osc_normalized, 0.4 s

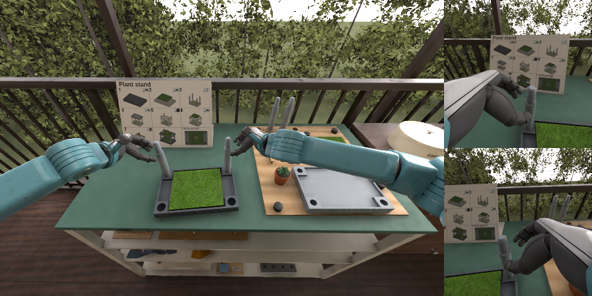R 557 -49 165, 21 64 -74, 94 -34 -2, 45, tips 15 17 124, 24 77 125, 6 77 126. L 530 236 165, 32 -54 -78, -87 -50 -1, 44, tips 15 -18 124, 24 -77 125, 6 -77 125. Base. Head 0 44. Camera 140 0 559, 72 0 -69, 0 -100 0

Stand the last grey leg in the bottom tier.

[0.095, -0.126, 0.398, -0.006, -0.007, -0.026, -0.02, 0.000, 0.000, 0.000, 0.000, 0.000, 0.000, 0.000, 0.000, 0.000, 0.113, -0.130, 0.391, -0.012, -0.004, -0.025, -0.02, 0.000, 0.006, 0.000, 0.000, 0.000, 0.000, 0.000, 0.000, 0.000, 0.000, 0.000, 0.000, 0.000, 0.000]
